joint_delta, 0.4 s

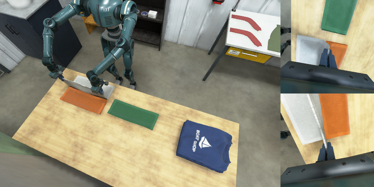R joints 86 23 -109 51 -78 66 -64, 622 -204 947, 8 8 -99, 100 -1 8, 3. L joints 86 15 -109 47 -87 73 123, 624 181 951, 7 11 -99, 100 -1 7, 3. Torso joints 493. Base. Camera 1002 686 1936, -43 -19 -88, -35 93 -3

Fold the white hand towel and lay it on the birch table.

R504512495528489485518498 L504510498522495494513497
